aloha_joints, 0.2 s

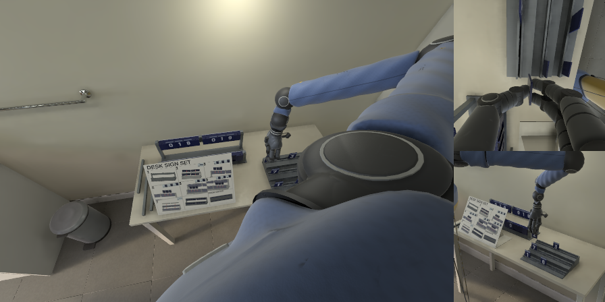R joints 65 91 -99 117 -61 -11 -37, 396 -623 154, -5 4 -100, -86 51 7, 0, tips 0 -9 176, 15 11 178, -15 11 177. Torso joints 885. Base. Head -41 52. Camera 110 -60 954, 47 -40 -79, -65 -76 0
[1.133, 1.596, -1.725, 2.042, -1.063, -0.194, -0.651, 0.00, 0.000, -0.009, 0.176, 0.015, 0.011, 0.178, -0.015, 0.011, 0.177, 0.885, 0.000, 0.000, 0.000, -0.713, 0.905]

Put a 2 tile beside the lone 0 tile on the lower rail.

[1.142, 1.510, -1.693, 2.043, -1.112, -0.207, -0.561, 0.00, 0.000, 0.024, 0.155, 0.015, -0.016, 0.164, -0.015, -0.015, 0.165, 0.885, 0.000, 0.000, 0.000, -0.710, 0.905]
